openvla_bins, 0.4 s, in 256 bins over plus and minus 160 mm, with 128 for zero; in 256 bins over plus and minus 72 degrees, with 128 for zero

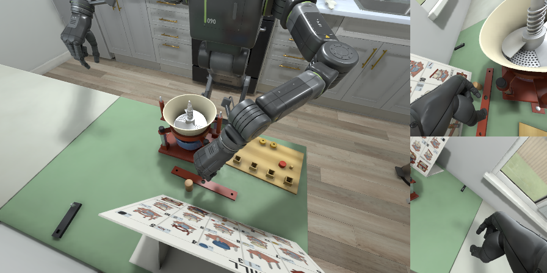R -398 -261 639, -3 65 76, -33 71 -62, 16, tips 15 25 124, 15 69 125, 7 44 74, -10 40 66, -21 39 60. L 17 100 555, 13 60 79, 96 -28 6, 16, tips 15 -25 124, 15 -68 126, 7 -43 74, -10 -40 66, -21 -39 60. Base. Camera 562, 3 -65 -76

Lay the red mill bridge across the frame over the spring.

128 128 128 128 128 128 43 128 128 128 128 128 128 128 128 128 128 128 128 128 128 128 128 144 140 128 132 131 41 128 128 128 128 128 128 128 128 128 128 128 128 128 128 128 128 128 128
